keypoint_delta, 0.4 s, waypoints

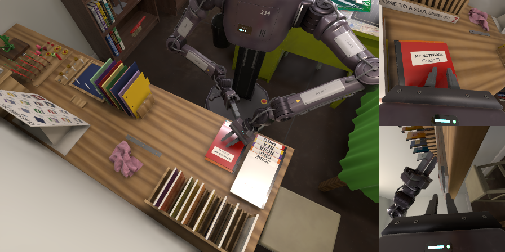R 166 932 493, 26 0 -96, 0 100 0, 20. L 100 907 348, -69 69 -24, -60 -36 71, 24. Base. Camera 950, -7 90 43, 100 8 0

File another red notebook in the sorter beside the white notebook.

R501500498499519500499480500 L532503555499499506505503499 B500500500
